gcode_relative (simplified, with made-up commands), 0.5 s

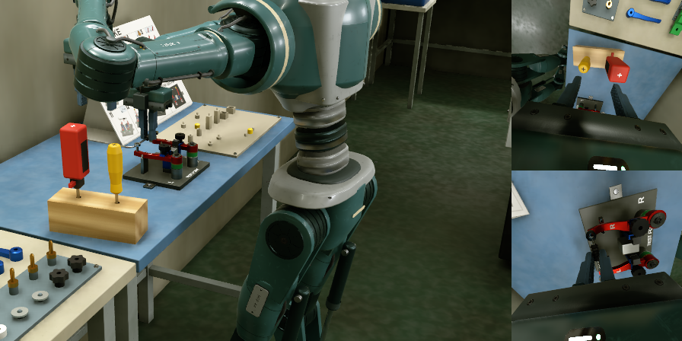R 444 9 82, 0 0 -100, -99 -17 0, 12. L 312 330 274, 0 0 -100, 99 17 0, 56. Base. Camera -663 1384 734, 46 -80 -39, -86 -52 4

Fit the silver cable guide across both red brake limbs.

T1 G91 G1 X-0.1 Y0.3 Z-12.1 A0.0 B0.0 C0.0 S0.0
